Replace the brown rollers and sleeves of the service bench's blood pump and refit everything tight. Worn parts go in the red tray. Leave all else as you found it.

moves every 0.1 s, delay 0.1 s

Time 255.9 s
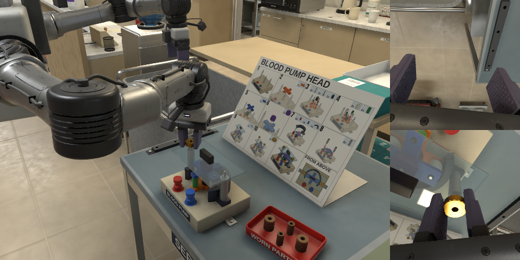C529 R497607429500600500412500548025e460552357 L484579524500600500539500408094e429544583

R500501501500555500500
R501501501500555500500
R501501500500555500500
R501501500500555500500
R501501500500555500500e500499500
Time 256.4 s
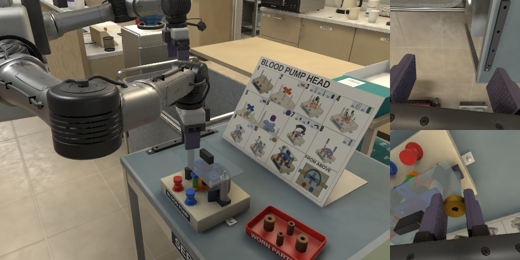C529 R496607429500600500503500600025e460552357 L484579524500600500539500408094e429544583

R501501500500556500500
R501501500500556500500
R501501500500555500500e500499500
R501501500500555500500
R501501500500555500500
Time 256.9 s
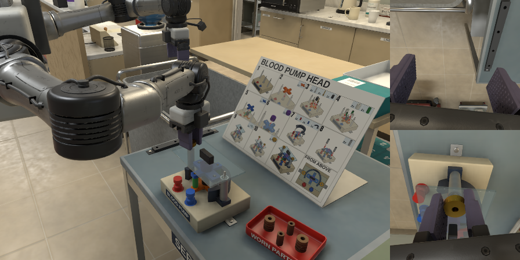C529 R497607430500600500581500559025e460551357 L484579524500600500539500408094e429544583

R500501500500555500500
R500501500500551500500e499498499
R500501500500533500500
hold
R500500500500502500500
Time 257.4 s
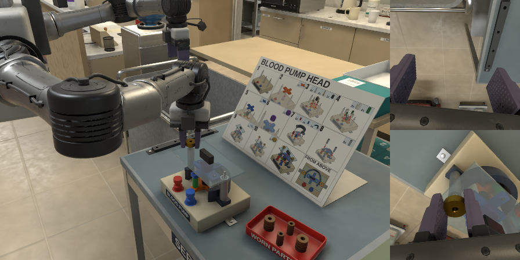C529 R497607430500600500599500484025e460551357 L484579524500600500539500408094e429545583

hold
R500501500500500500512
hold
hold
hold
hold
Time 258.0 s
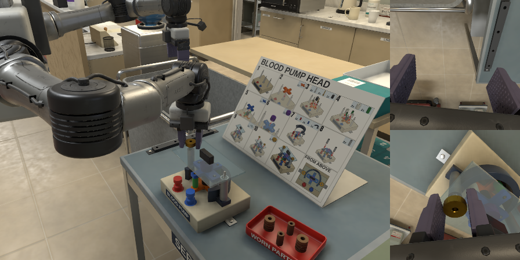C529 R497608430500600500599500484037e460551357 L484579524500600500539500408094e429545583

hold
R500499500500496500500
R500500500500476500500
R500500500500456500500
R500500500500445500500
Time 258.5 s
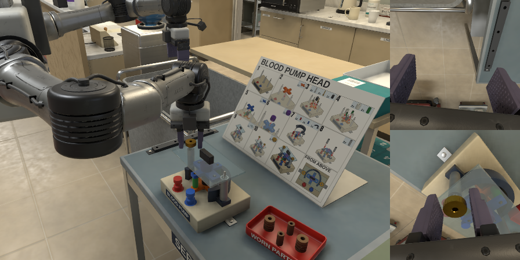C529 R497608430500600500599500516037e460551357 L484579524500600500539500408094e429544583

R500500500500443500500e500498500
R500501500500443500500
R500500500500442500500
R500501500500443500500
R500500500500443500500
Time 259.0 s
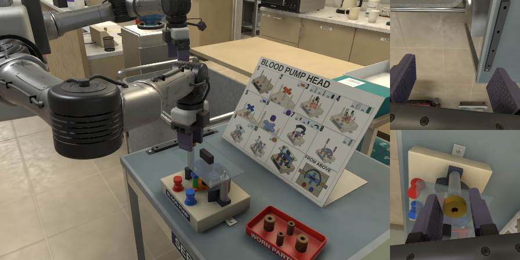C529 R497608430500600500536500593037e460552357 L484579524500600500539500408094e429544583

R500500500500442500500e499497499
R500500499500443500500
R500499500500443500500
R500500500500443500500
R500500500500443500500
